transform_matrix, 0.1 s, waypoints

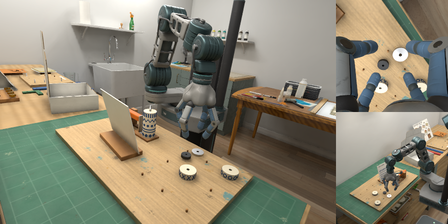R 375 303 104, 0 -1 -100, -8 100 -1, 74, tips 0 -47 157, 46 0 157, 0 46 158, -46 0 157. Base. Camera 889 625 374, -71 -61 -34, -68 73 10
matrix: -0.997 -0.076 0.000 0.375 -0.076 0.997 -0.011 0.303 0.001 -0.011 -1.000 0.104; gripper: 0.074; thumb: 0.000 -0.047 0.157; index: 0.046 0.000 0.157; middle: 0.000 0.046 0.158; ring: -0.046 0.000 0.157
base: 0.000 0.000 0.000

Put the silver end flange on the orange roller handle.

matrix: -0.980 -0.197 0.003 0.364 -0.197 0.980 0.001 0.335 -0.003 0.001 -1.000 0.073; middle: 0.000 0.047 0.158
base: 0.001 0.000 0.000
